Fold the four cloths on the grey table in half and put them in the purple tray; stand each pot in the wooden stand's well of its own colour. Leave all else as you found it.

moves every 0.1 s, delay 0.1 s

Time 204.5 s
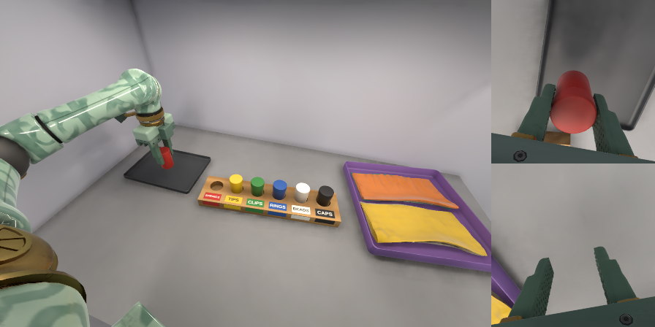C542 R600602265501600500461501408045e627528200 L441604367500600500530500595038e393560314 E532541

L536499486
L536500486
L536500486
L535501487
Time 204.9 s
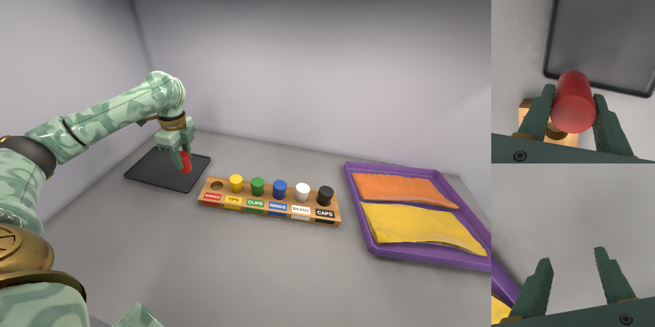C542 R600602265501600500461501408045e627528200 L457604361500600500530500595038e401564319 E532541

L534501487
L531503488
L527505489
L522507491
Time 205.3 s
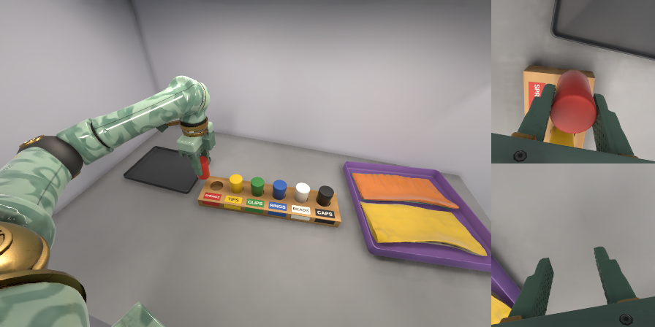C542 R600602265501600500461501408045e627528200 L471605356500600500530500595038e409567323 E532541

L517508493
L513507495
L509505496e507508501
L505502497
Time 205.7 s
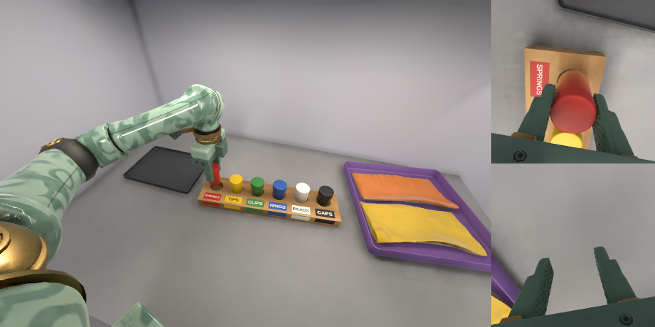C542 R600602265501600500461501408045e627528200 L477609354500600500530500595038e413570325 E532541

L501500499
hold
hold
L499501500
L499502500
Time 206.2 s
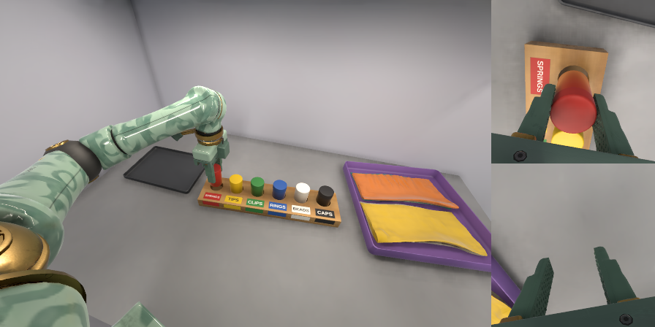C542 R600602265500600501461501408045e627528200 L477609354500600500530500595038e413570324 E532541

L499503499
L499504499
L500504500
L500503500
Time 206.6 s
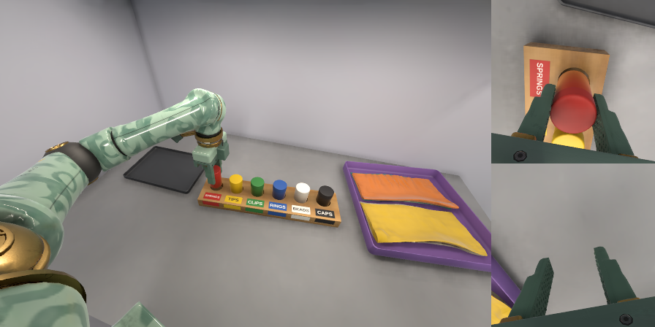C542 R600602265500600501461501408045e627528200 L477611354500600500530500595038e413571324 E532541

L500503499
L500503499
L500503500
L500503500
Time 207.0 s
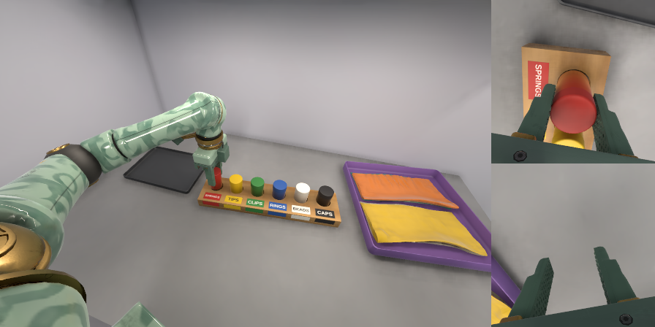C542 R600602265500600501461501408045e627528200 L477612354500600500530500595038e413572324 E532541

L500504500
L499506500
L499506499
L500506499
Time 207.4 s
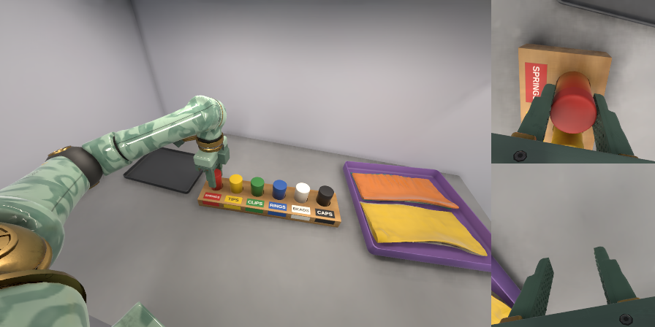C542 R600602265500600501461501408045e627528200 L477615354500600500530500595038e413574323 E532541

L500504500
L500502500
hold
hold
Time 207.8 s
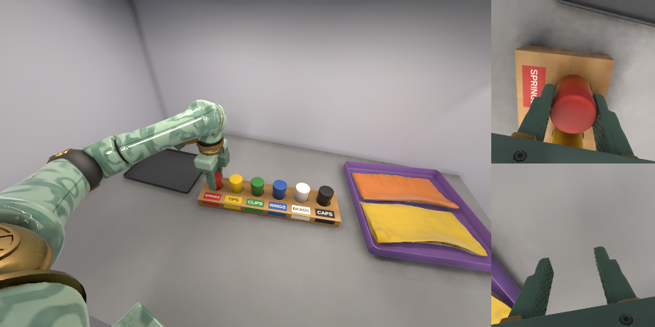C542 R600602265500600501461501408045e627528200 L477616354500600500530500595038e413575323 E532541

hold
L499499499500500500509
L499498499500500500516
L500498500
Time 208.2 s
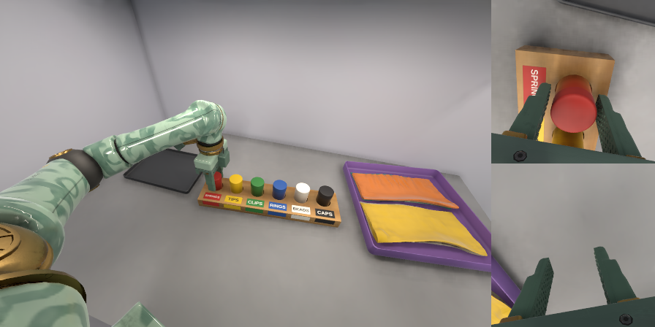C542 R600602265500600501461501408045e627528200 L477616354500600500530500595054e413574323 E532541

L500497500
L500493500
L500489500
L500484499
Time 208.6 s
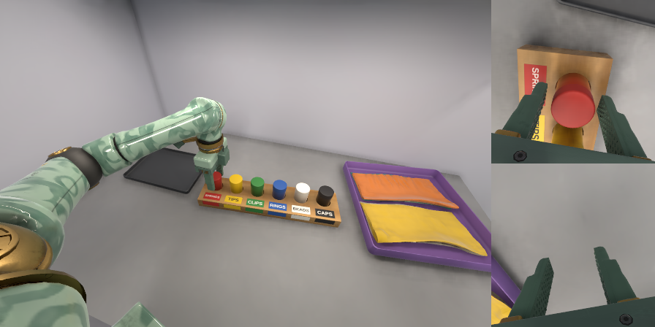C542 R600602265501600500461501408045e627528200 L477613354500600500530500595054e413573323 E532541

L499479498
L498475497
L498474494500500500515
L496475490
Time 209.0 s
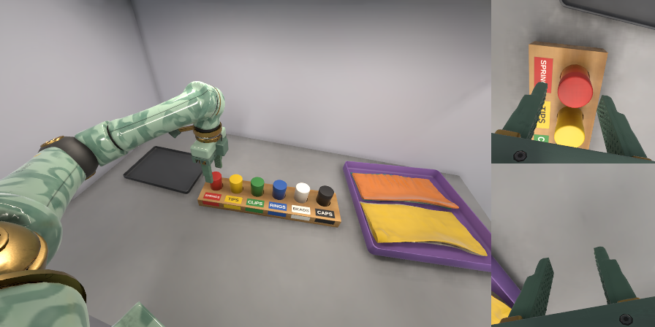C542 R600602265501600500461501408045e627528200 L476603353500600500530500595066e412566325 E532541

L494476486500500500519
L491480482
L489483480499500500513
L488486479
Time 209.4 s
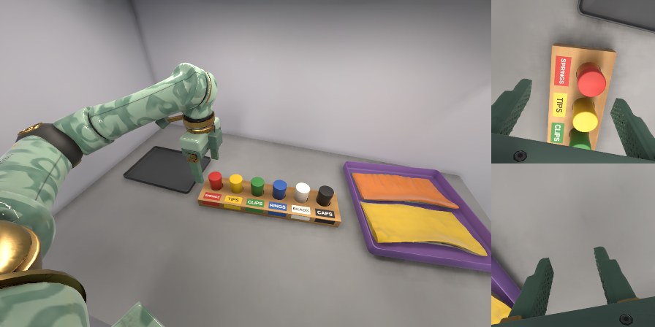C542 R600602265500600500461501408045e627528200 L473594346500600500530500595098e407559324 E532541

L488489479500500500509
L489493480e486495492
L490495482499500500503
L492497487499500500500
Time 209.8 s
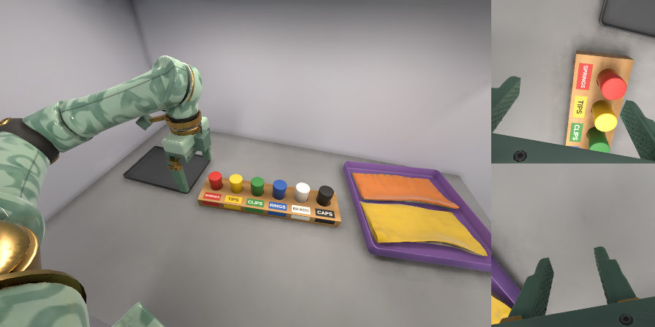C542 R600602265500600500461501408045e627528200 L468591337500600500530500595110e401556321 E532541

L494498491
L497499495
hold
L500500500
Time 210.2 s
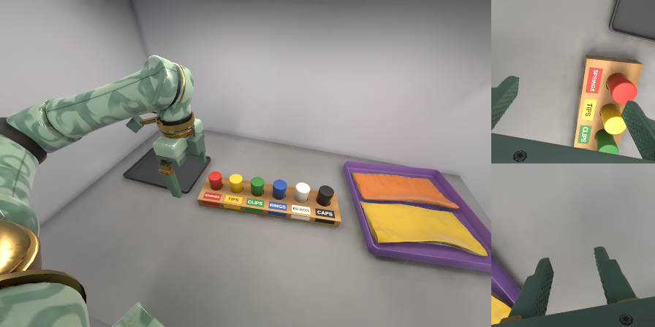C542 R600602265500600501461501408045e627528200 L467590335500600500530500595110e399555319 E532541

hold
R500499500500500500540
R500499500500500500540
R500500499500500500540
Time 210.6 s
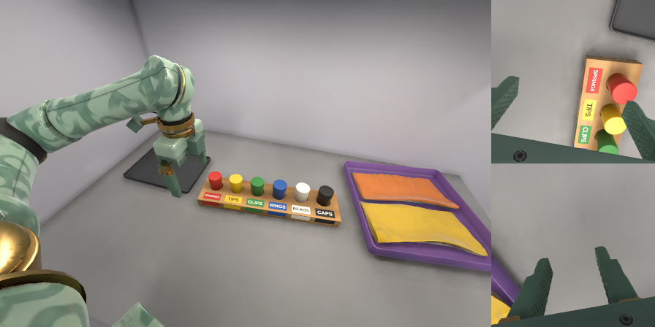C542 R600602265500600500461501408077e627528200 L467590335500600500530500595110e399555319 E532541

R499500499500500500533
hold
hold
hold
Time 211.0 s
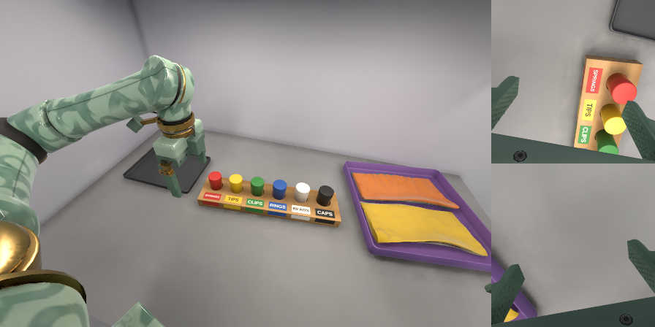C542 R600602264500600500461501408110e627528200 L467590335500600500530500595110e399555319 E532541

hold
hold
hold
hold
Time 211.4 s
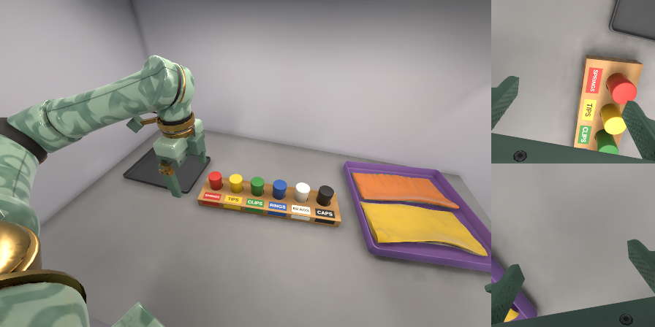C542 R600602264500600500461501408110e627528200 L467590335500600500530500595110e399555319 E532541

hold
hold
hold
hold
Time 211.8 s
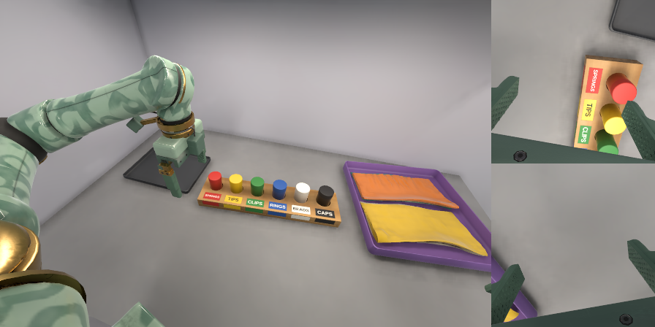C542 R600602264500600500461501408110e627528200 L467590335500600500530500595110e399555319 E532541

done
